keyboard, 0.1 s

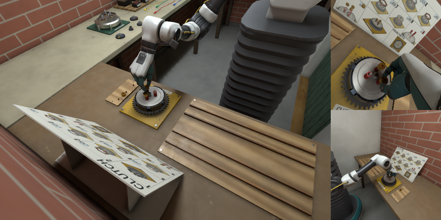R -105 472 533, 1 100 0, -58 0 -82, 5, tips 12 32 124, 17 60 125, 7 44 65, -10 41 58, -21 41 52. Base. Camera 558, -4 76 65, 100 6 0

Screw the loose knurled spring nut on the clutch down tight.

> e11 x5 thumb 0 -2 1 index 0 1 0 middle 0 0 -1
